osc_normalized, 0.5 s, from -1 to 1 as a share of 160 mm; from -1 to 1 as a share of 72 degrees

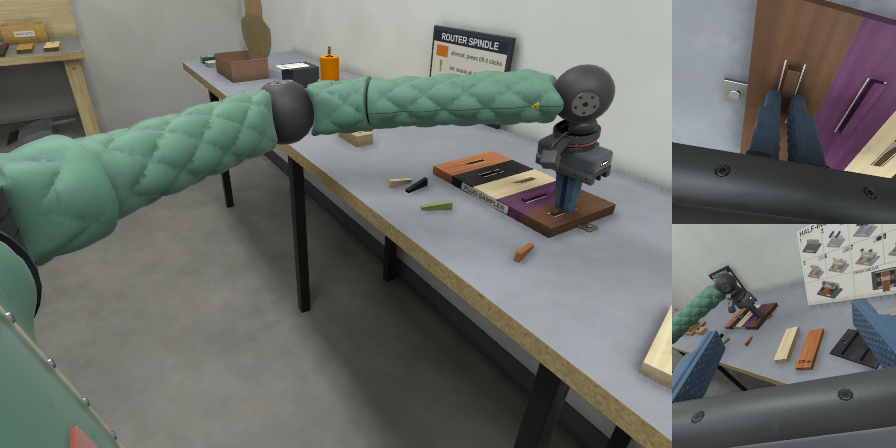R 536 -502 1114, 82 57 -7, 53 -80 -28, 110. L 947 101 855, 18 -1 -98, 8 100 0, 8. Base. Camera 203 -282 1245, 46 73 -51, 84 -54 -1

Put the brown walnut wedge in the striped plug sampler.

[0.006, 0.000, -0.003, 0.000, 0.000, 0.000, -1.00, 0.000, 0.002, 0.076, 0.001, -0.003, 0.000, 0.59, 0.000, 0.000, 0.000]
